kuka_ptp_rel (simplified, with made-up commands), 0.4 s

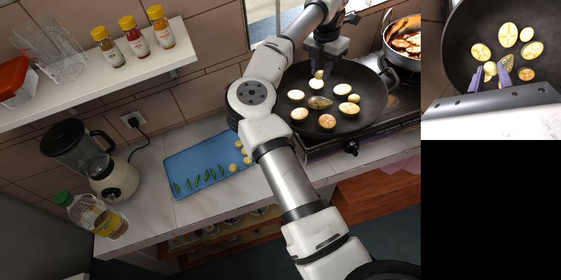R joints -10 104 93 68 75 93 10, 807 -261 853, -1 0 -100, -93 -37 1, 29. Torso joints 488. Base. Camera 288 102 1382, 62 3 -78, -25 -94 -24

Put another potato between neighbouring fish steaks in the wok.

PTP_REL {A1 9.29, A2 -3.55, A3 2.24, A4 -11.78, A5 2.04, A6 -1.01, A7 5.59}
GRIP(24.5)
